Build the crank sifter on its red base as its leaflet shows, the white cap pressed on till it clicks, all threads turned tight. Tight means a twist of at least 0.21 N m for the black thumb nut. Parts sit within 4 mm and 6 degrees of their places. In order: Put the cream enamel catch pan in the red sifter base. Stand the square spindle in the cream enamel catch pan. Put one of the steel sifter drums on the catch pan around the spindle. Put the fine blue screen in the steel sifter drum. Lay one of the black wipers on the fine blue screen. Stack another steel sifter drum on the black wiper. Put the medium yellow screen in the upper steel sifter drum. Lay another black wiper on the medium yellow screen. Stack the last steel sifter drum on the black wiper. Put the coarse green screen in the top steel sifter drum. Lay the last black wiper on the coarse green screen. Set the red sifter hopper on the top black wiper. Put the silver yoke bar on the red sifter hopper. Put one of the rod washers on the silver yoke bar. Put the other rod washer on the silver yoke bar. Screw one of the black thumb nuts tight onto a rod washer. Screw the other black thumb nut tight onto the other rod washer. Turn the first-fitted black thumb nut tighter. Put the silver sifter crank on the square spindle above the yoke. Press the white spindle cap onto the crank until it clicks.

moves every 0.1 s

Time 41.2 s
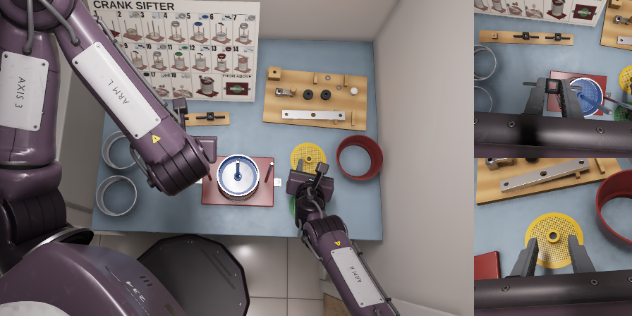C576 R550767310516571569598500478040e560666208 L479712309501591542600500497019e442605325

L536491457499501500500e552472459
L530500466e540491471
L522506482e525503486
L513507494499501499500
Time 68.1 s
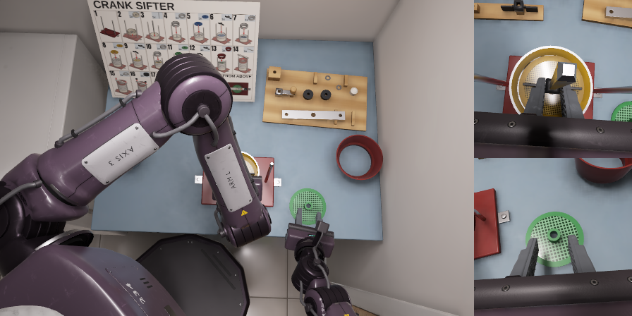C576 R548767277515571569598500479040e567667178 L501748301502585553600500496019e484628303

hold
hold
L499500500500500500510
hold
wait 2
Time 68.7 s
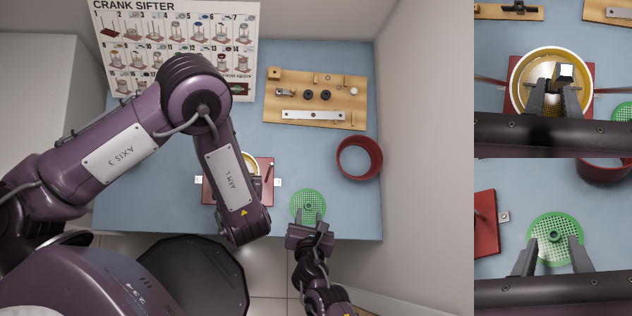C576 R548767277515571569598500479040e567667178 L501748301502585553600500496019e484629303

hold
hold
L498496497
L498489493
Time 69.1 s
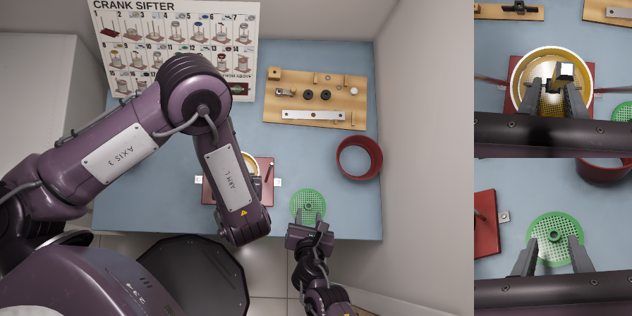C576 R548767277515571569598500479040e567667178 L501748301502585553600500496029e484628303

L499477487500501500500
L499464480500503500500
L501454478500505500500
L505448483501508500500e490453486
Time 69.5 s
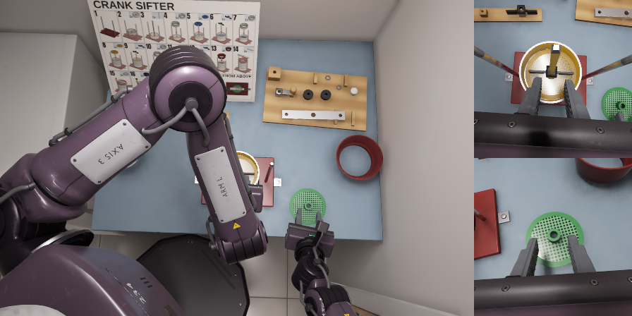C576 R548767277515571569598500479040e567667178 L501733293505585553600500491029e482618301

L508450496501509500500e482449489
L509456511501510500500e472460504
L508465527500510500500e465471519
L505476541500511500500e459479527
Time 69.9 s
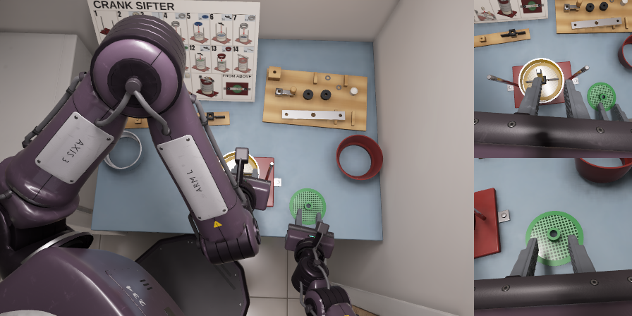C576 R548767276515571569598500479040e567667178 L506713297513584552597500476029e471600302

L497488549500513500500e454491535
L488499551501515500500e448507546
L481506546501515499500
L478511536501513499500
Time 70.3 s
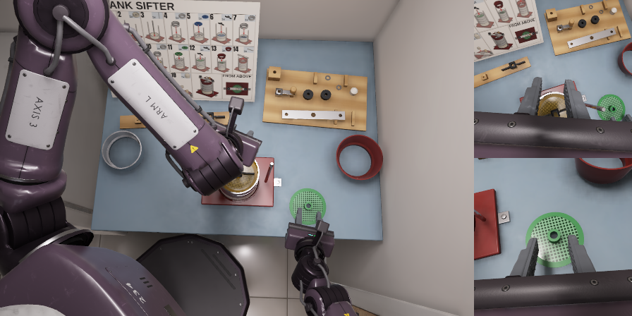C576 R548767277515571569598500479040e567667178 L502712319524584548590500456029e448600319

L477512526501511500500
L478512522501511500500e445524526
L478513519500511500500e430541528
L474515516500510500500e422551520
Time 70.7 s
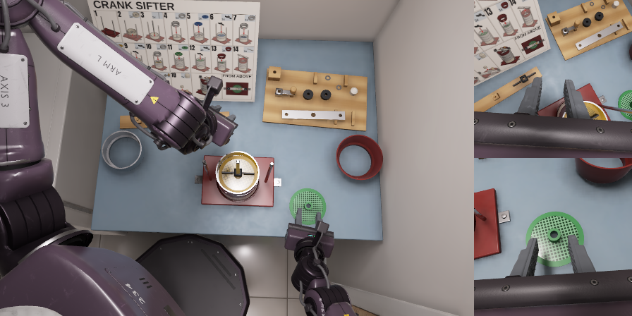C576 R548767277515571569598500479040e567667178 L493718329532584544581500441029e422611331

L473515515501510499500e420556507
L473514513501510499500e421557493
L472514510501510500500e423557477
L473515508500511500500
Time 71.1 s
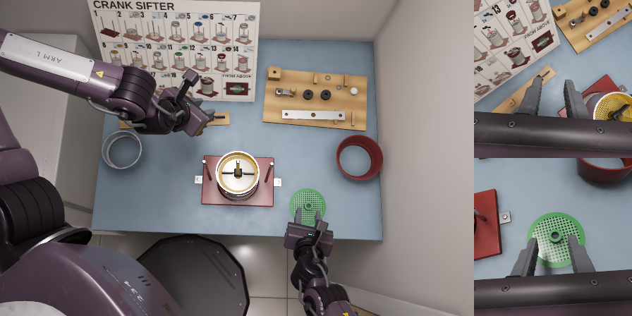C576 R548767277515571569598500479040e567667178 L483724335538583540572500431029e386636328

L472516507500511500500e442543459
L466519506501513499500e449532449
L457523506501515499500e456513448
L451525505501516499500e468492458
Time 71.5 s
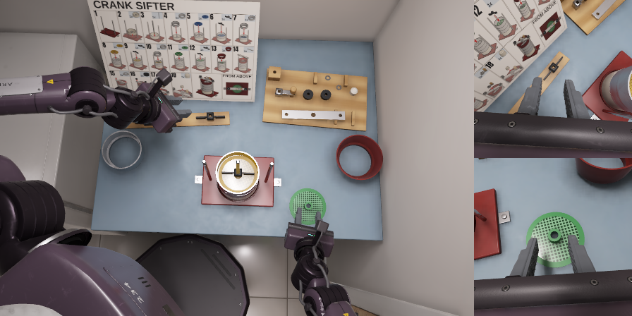C576 R548767277515571569598500479040e567667178 L468732339545583532559499419029e362650306

L448526502501517500500e479481470
L447526499501516500500
L448527497500515500500
L448527494500514499500
